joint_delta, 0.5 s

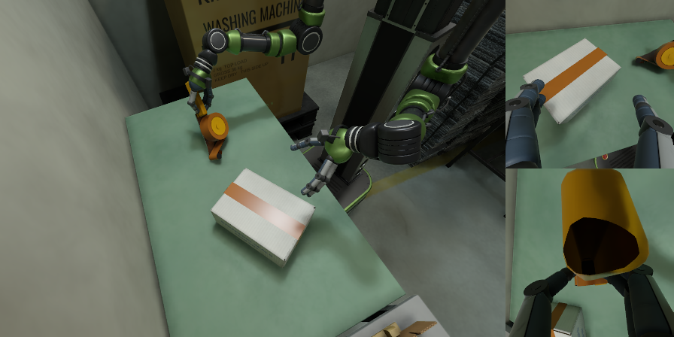R joints 17 1 105 29 -59 140, 574 -309 956, 26 1 -97, -92 -30 -25, 16, tips 0 -19 145, 12 15 145, -12 14 147. L joints 14 -6 118 60 -104 50, 506 161 1028, 62 -34 -70, -49 -87 0, 126, tips 0 74 146, 12 -73 147, -12 -73 147. Torso joints 729. Base. Camera 796 371 1553, -29 -46 -84, -80 60 -5

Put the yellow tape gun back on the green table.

R584606291601459517486t500526488i500479491m500482492 Lt500500500i500500500m500500500 B500500500
